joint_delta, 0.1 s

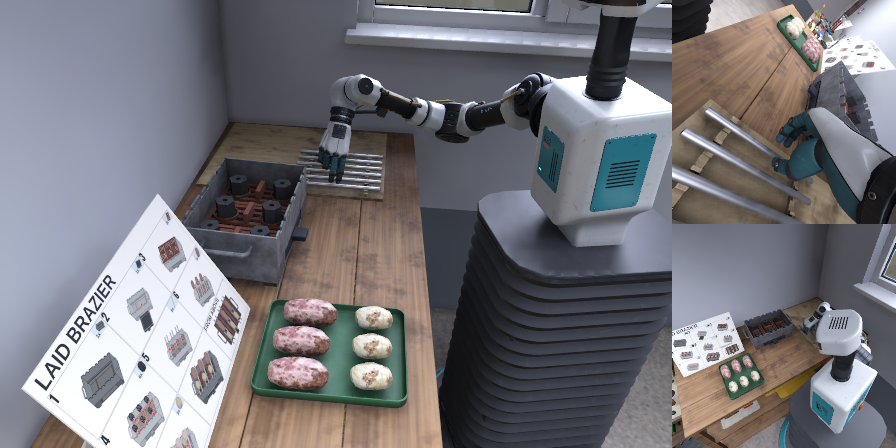R joints 25 55 102 89 -91 -62, 468 -378 858, 13 -3 -99, 22 97 0, 22, tips 15 28 125, 24 65 126, 6 66 125, -10 40 66, -21 39 59. Torso joints 256. Base. Camera 638 867 1561, -12 -82 -57, -99 12 3

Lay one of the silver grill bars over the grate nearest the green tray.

R499499496502500494499t500500500i500499500m500500500r500500500l500500500 B500500500
